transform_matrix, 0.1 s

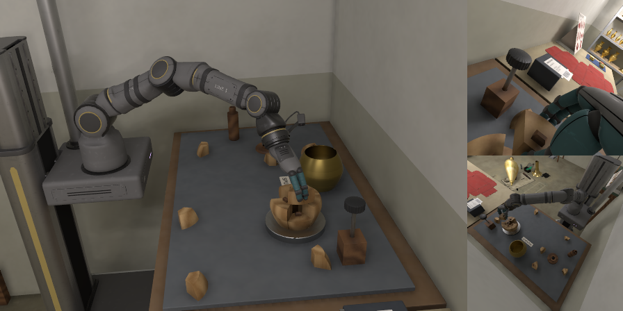R 589 -370 143, 25 -2 -97, 9 -100 4, 38, tips 13 13 105, 18 64 105, 4 64 105. Base. Camera 419 -1230 694, 2 89 -46, 100 -6 -5
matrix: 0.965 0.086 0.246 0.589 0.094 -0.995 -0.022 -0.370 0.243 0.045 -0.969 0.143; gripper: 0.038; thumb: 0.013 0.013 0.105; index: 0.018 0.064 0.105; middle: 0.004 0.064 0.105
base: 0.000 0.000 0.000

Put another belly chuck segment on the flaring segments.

matrix: 0.963 0.085 0.254 0.589 0.093 -0.995 -0.021 -0.370 0.251 0.044 -0.967 0.139; gripper: 0.024; thumb: 0.014 0.025 0.103; index: 0.018 0.056 0.104; middle: 0.004 0.059 0.104
